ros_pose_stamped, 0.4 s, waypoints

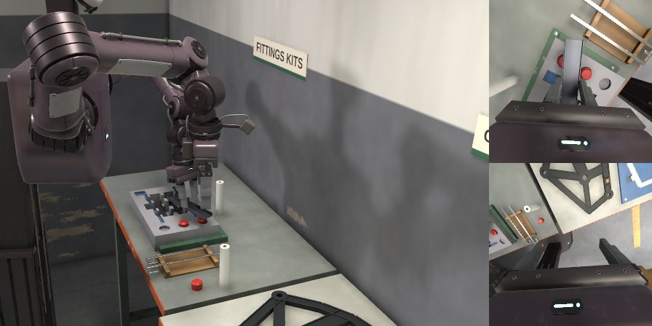R 360 -258 1158, 0 0 -100, 0 -100 0, 110. L 340 200 911, 12 -16 -98, -75 -66 2, 33. Base. Camera 306 -1290 1630, 12 92 -37, 99 -12 3
right_pose: {position: {x: 0.3605, y: -0.2583, z: 1.1580}, orientation: {x: -1.000, y: 0.000, z: 0.002, w: 0.001}}
right_gripper: {position: 0.1100}
left_pose: {position: {x: 0.3403, y: 0.2005, z: 0.9111}, orientation: {x: 0.906, y: -0.411, z: 0.090, w: 0.049}}
left_gripper: {position: 0.0332}
base: {forward: 0.0000, left: 0.0000, turn_left: 0.000}

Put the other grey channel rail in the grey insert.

right_pose: {position: {x: 0.3598, y: -0.2578, z: 1.1586}, orientation: {x: -1.000, y: 0.000, z: 0.001, w: 0.000}}
left_pose: {position: {x: 0.2642, y: 0.2931, z: 0.9086}, orientation: {x: 0.805, y: -0.579, z: 0.103, w: 0.075}}
left_gripper: {position: 0.0246}
base: {forward: -0.0001, left: 0.0000, turn_left: 0.000}
